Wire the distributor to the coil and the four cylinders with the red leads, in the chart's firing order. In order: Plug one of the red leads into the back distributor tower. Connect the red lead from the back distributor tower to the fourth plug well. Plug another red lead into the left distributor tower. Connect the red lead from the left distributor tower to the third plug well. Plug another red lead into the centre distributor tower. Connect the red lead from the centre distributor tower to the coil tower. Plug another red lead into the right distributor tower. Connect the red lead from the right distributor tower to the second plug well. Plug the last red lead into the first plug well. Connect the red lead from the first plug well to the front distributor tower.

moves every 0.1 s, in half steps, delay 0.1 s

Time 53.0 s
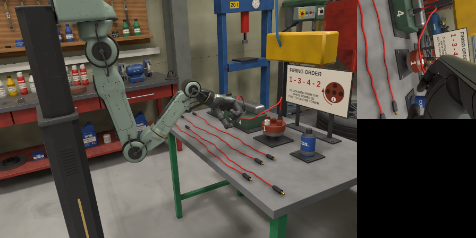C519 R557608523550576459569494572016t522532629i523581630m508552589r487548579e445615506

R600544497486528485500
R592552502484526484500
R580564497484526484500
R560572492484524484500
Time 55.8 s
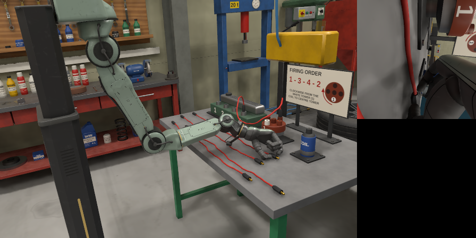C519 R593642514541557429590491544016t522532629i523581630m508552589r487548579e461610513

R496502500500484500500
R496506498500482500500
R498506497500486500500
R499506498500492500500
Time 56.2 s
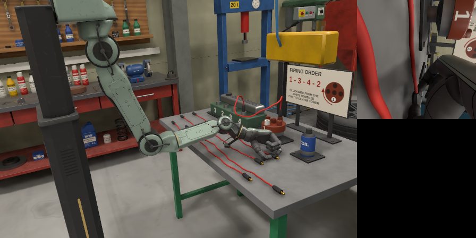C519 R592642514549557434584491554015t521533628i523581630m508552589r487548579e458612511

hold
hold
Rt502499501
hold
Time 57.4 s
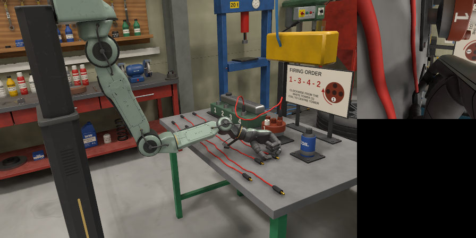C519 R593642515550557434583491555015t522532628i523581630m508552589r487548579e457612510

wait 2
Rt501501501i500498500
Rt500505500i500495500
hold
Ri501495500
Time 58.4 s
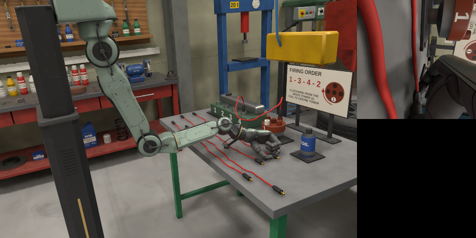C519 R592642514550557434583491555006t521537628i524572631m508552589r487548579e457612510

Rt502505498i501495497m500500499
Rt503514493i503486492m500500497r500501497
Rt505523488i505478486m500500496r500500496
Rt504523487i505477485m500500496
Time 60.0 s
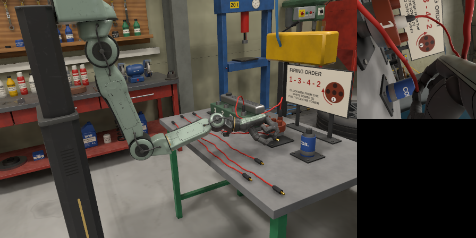C519 R593619518569559458572441536004t521539628i525570631m508554576r486551567e449614507

R503456517533502485500t505525485i505476483
R502458520535502489500
R503460521536504490500t505525486
R503462526536504490500t504521489i504480487m500501499r500500499
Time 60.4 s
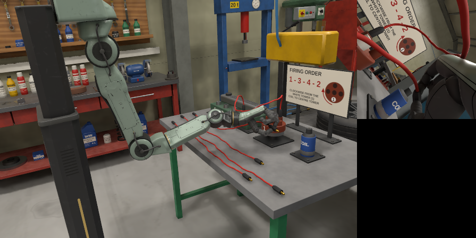C519 R593610523574561473567427517004t521539628i525570631m508554575r486552567e450614508

R504464530535504493500t503517492i503483490m500501498r500501498
R505468532535504496500t503513494i503487492
R506470534536504498500t503511494i503488493
R507474535538506501500i501488493m500500501r500500501
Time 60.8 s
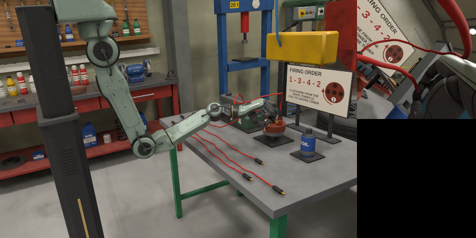C519 R595603530576563487563423494004t521539628i526570631m508555574r486553566e453613510

R507478540537506504500
R506480543535506505500t502512495r500499501
R506484543536506507500t503515494i503487493
R509486543536506509500t502513495i502488494
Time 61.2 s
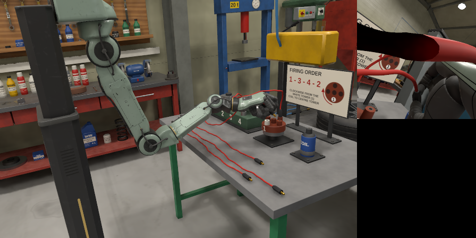C519 R596598541574567504564431467005t522538628i524570631m508555575r487552567e458611514

R508490546533506513500t502516493i503485492
R508494546533508513500t502515493i502486492
R509496548532508516500t502514494i503486493
R509496548532508519500t503515493i503485492
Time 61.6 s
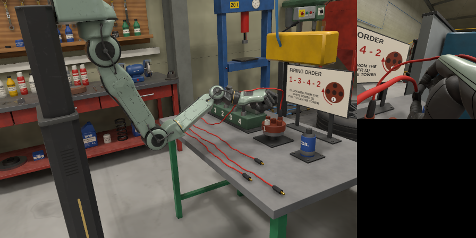C519 R598597550569571517567446449005t521538629i524570631m508555575r487552567e466608520

R509496548530510520500
R509498548528510523500t503518492i502483490m500499501
R510500550526510524500t503520490i500481488
R510506550524512525500t504523488i502479486
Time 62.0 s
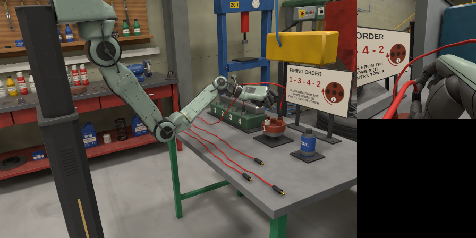C519 R600596563558576530570474433004t521538629i524570632m508554575r487552567e475601527

R512516544522514526500t505526486i505477484
R510530533520512526500t505527485i504475482
R507540524516510523500
R505542513
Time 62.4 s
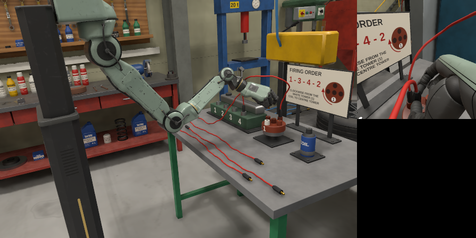C519 R601602571547580536566495425004t520539629i525570632m508554576r487552567e483595533

R503536505
R500526500500500500500t505524487i504477484
R500516500t505520489i503480487m500501498r500501499
R499512498t504516492i502484490r500501498
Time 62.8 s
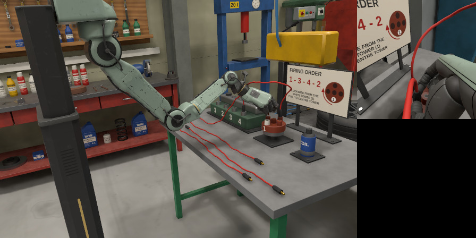C519 R602609572545581537565499424004t520539629i525570632m508554576r487552567e483595533

R500512500t504513494i502487492r500501499
R500510500
R500508500m500500501r500500501
Rt505514494i499486491
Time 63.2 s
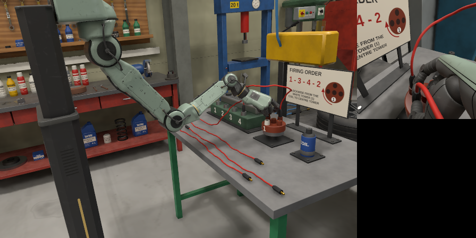C519 R602610572546581537565498424004t521539628i527570631m508555574r487553566e482596532

Rt504517492i501483489r500499501
Rt503520490i501481488m500499501
Rt504522488i502479486
Rt504525486i504476484
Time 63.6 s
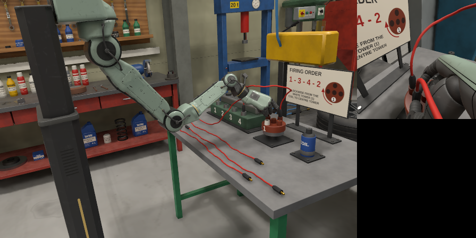C519 R602611572546581537565498424004t523539628i526570631m508554575r487552567e482596532

Rt504527485i505475483
R500504500
R500496500
R500490500498500504500
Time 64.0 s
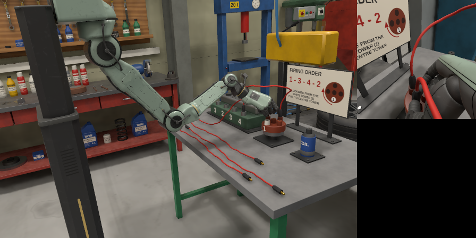C519 R602610572545581537565499424004t524538629i524570631m508554575r487552567e482596532

R500490500490500506500t502524486i505478485
R498498501485500506500t501520489i504481488m500501498r500501499
R498504501t500516492i503485492r500501498
R500506500t499513493i502488493m500501499r500501499
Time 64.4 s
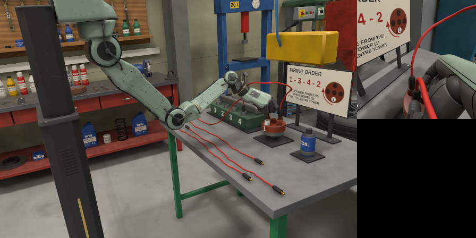C519 R601610572542585531565496424005t524538629i524570631m508554574r487552566e484594534

R501510497t500513494
R501510497
R500506500t501514494i503486493m500499501r500499501
Rt501517492i503484491
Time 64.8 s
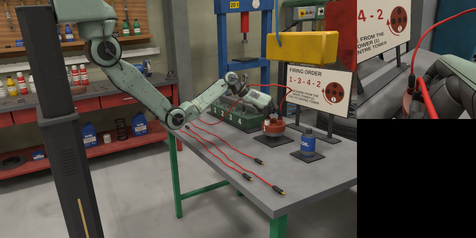C519 R601611572543585531565495424005t523538629i524570631m508555574r487553566e484594534

Rt502520490i504482489m500499501
Rt502522489i504479487m500500501
Rt503525487i505477485
Rt503526486i505476484
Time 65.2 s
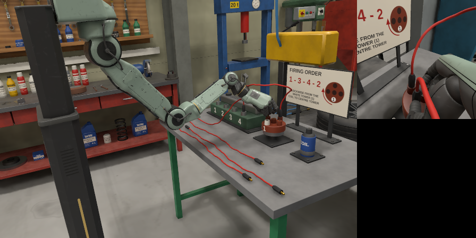C519 R601611572543585531565495424004t523538629i524570631m508554575r487552567e484594534

R502508499501500502500t503527485i506475483
R503514501502500503500
R503522501504508502500
R501534502501524502500
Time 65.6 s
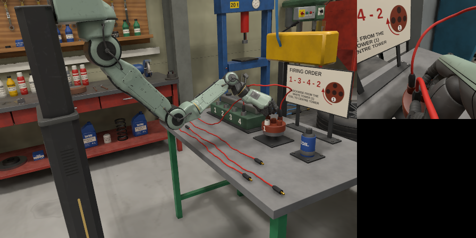C519 R601612572542585532565497424004t522539629i524570631m508554575r487552567e484594534

R502534503500534500500
R502534503499536503500
R502534503
R505524501499492503500
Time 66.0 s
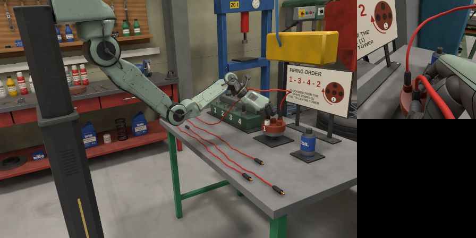C519 R601614571549584523546498411004t522539628i524570631m508554575r487552567e486589539

R504524500499470503500
R507524500498462501500
R505524501
R505524504499510503500
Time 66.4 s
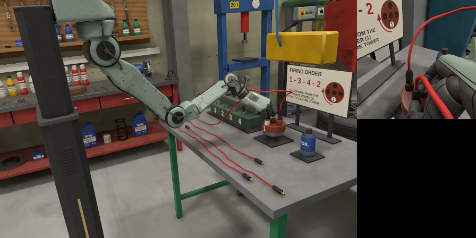C519 R601614571544584531562497421005t525538629i524569630m508554575r487552567e483594534

R503516505499522503500
R502502503499512503500
R501492502
R500490500
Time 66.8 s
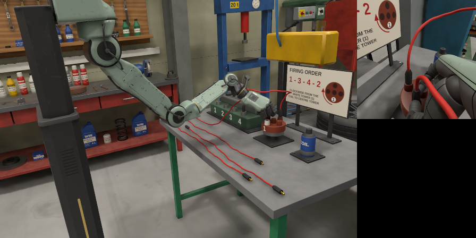C519 R601614571545585527554498416004t523538629i524570631m508554575r487552567e485592537

hold
R503498501
R503502501
hold
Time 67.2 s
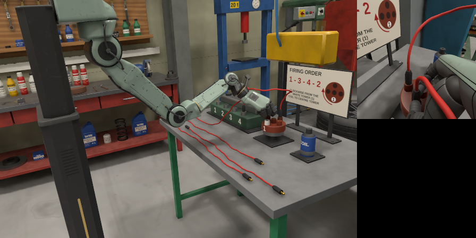C519 R601614571545585527554498416004t523539629i524570632m508554575r487552567e485592537

hold
hold
Rt503525485i505476483
Rt502513494i503487493
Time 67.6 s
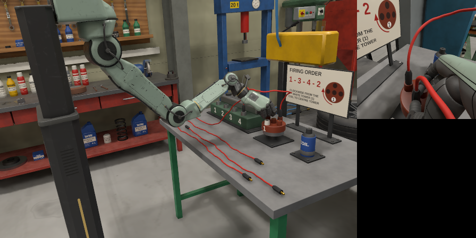C519 R601614571546585527554498416004t523539629i524570632m508554575r487552567e485592537

Rt500499500i500499500
Ri499501500
Rt500499500i499501500
Rt500499500i499501500
Ri500502500
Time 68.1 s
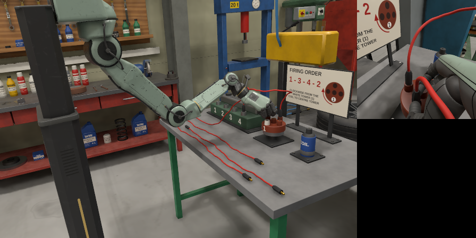C519 R601614572545585527554498416008t522536629i524572632m508554575r487552567e485592537

Rt500495500i499506499m500500501r500499501
Rt500492500i499510499m500499506r500498506
Rt500493499i499508499m500498509r500497509
Rt500498499m500498509r500498509
Rt500502500m500500507r500499507
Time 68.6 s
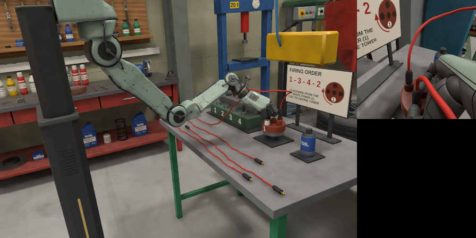C519 R602614572545585527554498416019t522529629i523581631m508552583r487549574e485592537

Rt500503500m500501505
R491492496i500499500
R476476486m500500502r500500501
R465466479496498500500
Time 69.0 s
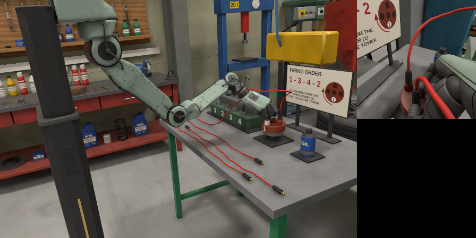C519 R600613571545585527554498416016t522532629i523581631m508553589r487548579e484593536

R457462474489494502500
R459468478481488504500
R466480481475482508500
R469488483470480508500
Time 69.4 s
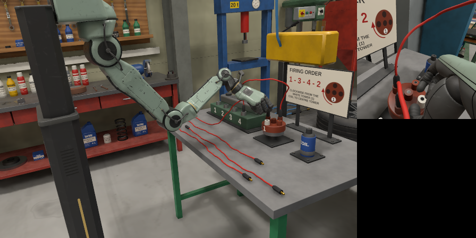C519 R591606566542588521560490420015t522532629i523580631m508552589r487548579e479597534

R470494485469480507500
R470498485469480507500
R469502486469480507500
R469506483470480508500
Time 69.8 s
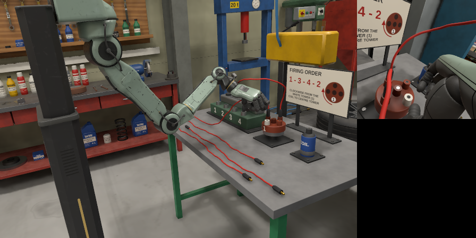C519 R584605561535593506572477435015t522532629i523580631m508552589r487548579e475600533

R470510485470478508500
R470512485469478507500
R470512485469480507500
R471512487470480508500
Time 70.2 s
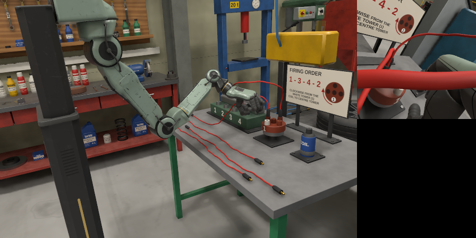C519 R577607557531595489583468454015t522532629i523580631m508552589r487548579e469604531

R471514487472480507500
R469514486471480506500
R469514486469480507500
R469514486469480507500
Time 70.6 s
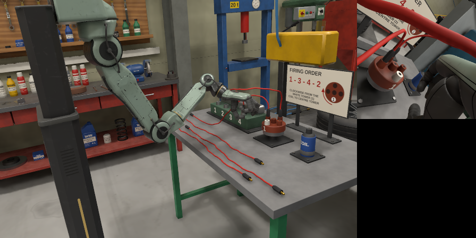C519 R571610553529592472590464476015t522532629i523580631m508552589r487548579e462607528

R470514485469478507500
R470514485470478508500
R469514483472480507500
R477512488478486506500
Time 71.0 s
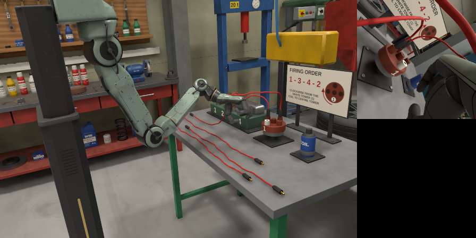C519 R564612549530585456594466499015t522532629i523580631m508552589r487548579e455611523

hold
hold
R497498502499500498500
R479486503500496493500
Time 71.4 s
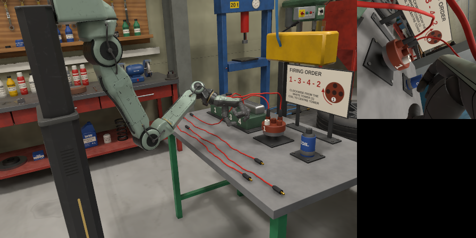C519 R562613548531582451595468506015t522532629i523580631m508552589r487548579e454611522

R458474508501494486500
R436462517501492478500
R420454526503488473500
R413454537506486471500
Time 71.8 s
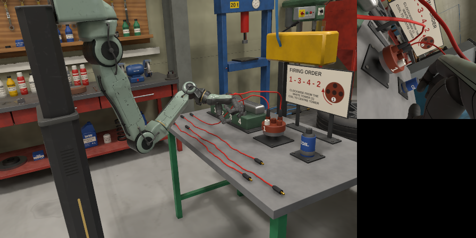C519 R552606551544577454589456511015t522532629i523580631m508552589r487548579e442615517

R412458547511484471500
R414466555515484470500
R418474562517482474500
R426482571522482478500
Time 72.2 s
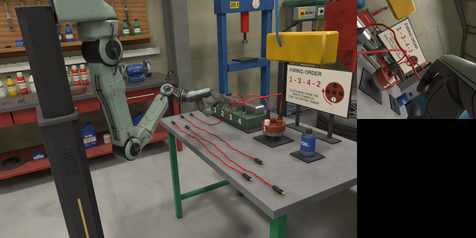C519 R533597562565568468575436516015t522532629i523580631m508552589r487548579e431616507

R432490577526482480500
R437498583528480484500
R443504584531480489500
R451510587531478493500
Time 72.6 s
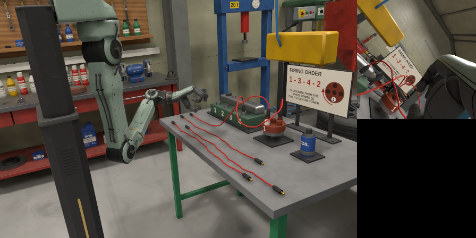C519 R519595580578562491563423512015t522532629i523580631m508552589r487548579e428616504

R455512589531478498500
R457514590533478504500
R457514590531478510500
R459514589529480513500
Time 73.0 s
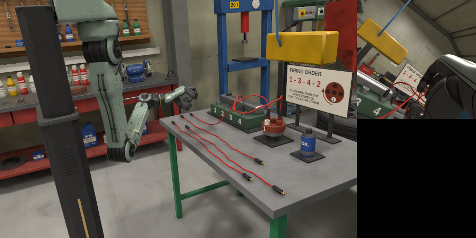C519 R508598603576561521562422502015t522532629i523580631m508552589r487548579e429616507

R460512590526480517500
R464514593525478523500
R469514594522478526500
R477516595517480529500
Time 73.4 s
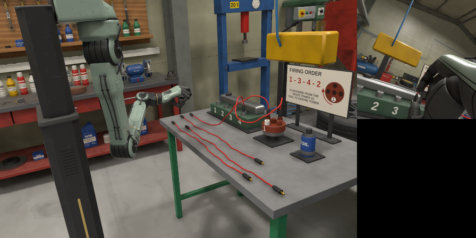C519 R500601622564565541572430499015t522532629i523580631m508552589r487548579e430615517

R483518598511482531500
R493520599506482534500
R502524603502482536500
R516526602497484534500
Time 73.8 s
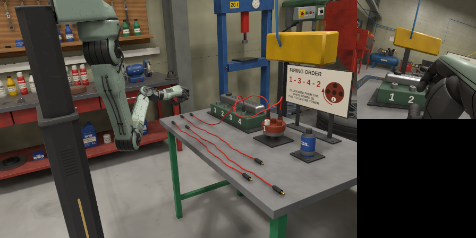C519 R496605644541574553586449504015t522532629i523580631m508552589r487548579e434612533

R526528600490484534500
R539530595486486531500
R547532588483488531500
R543540574480490526500
